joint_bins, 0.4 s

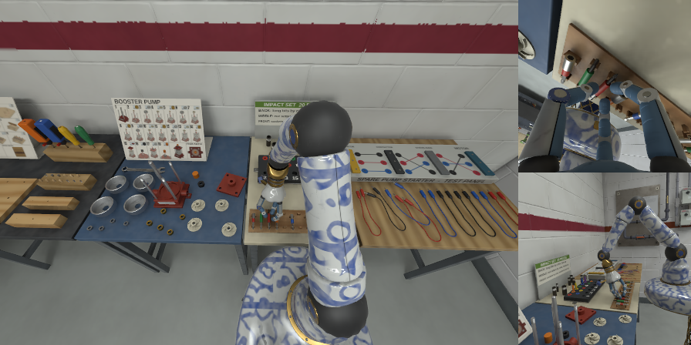R joints -18 33 -4 117 15 51 87, 363 119 37, -37 8 -93, 7 -99 -11, 21, tips 0 -18 146, 16 9 146, -17 10 147. Torso joints 539. Base. Camera 16 153 728, 63 2 -78, 3 -100 0

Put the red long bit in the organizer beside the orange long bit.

128 131 128 129 129 124 127 37 128 129 128 128 128 128 129 128 128 128 128 128 128
